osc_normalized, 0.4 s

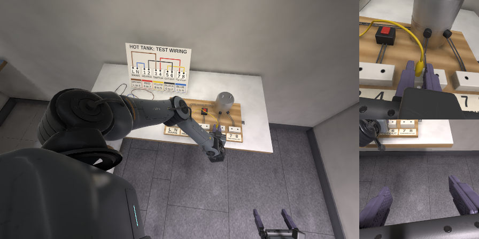R 494 -101 1062, 33 68 -65, 94 -32 14, 94. L 521 356 898, 48 80 -37, 86 -51 1, 18. Base. Head 71 63. Camera 181 60 1770, 15 43 -89, 95 -33 0

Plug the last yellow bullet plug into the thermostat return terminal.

[0.000, 0.000, 0.000, 0.000, 0.000, 0.000, -1.00, -0.064, -0.076, 0.123, -0.008, 0.017, -0.008, 0.61, 0.000, 0.000, 0.000, 0.000, 0.000]
